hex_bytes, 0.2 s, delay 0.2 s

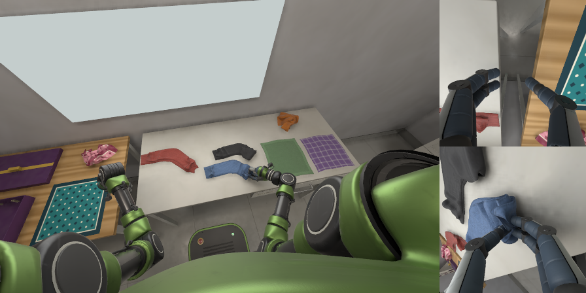R 192 869 360, -40 86 32, 67 51 -53, 0, tips 0 -9 146, 12 5 147, -12 5 148. L -523 818 245, 0 100 0, -99 0 -15, 42, tips 0 30 145, 12 -29 147, -12 -29 147. Base. Head -11 57. Camera 1701, 0 84 54, 100 0 0

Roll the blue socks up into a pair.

8017C27D167F8067FBFFF800800800800800800800800800800800800800800800AA2800800800800800800800800800800800800800800
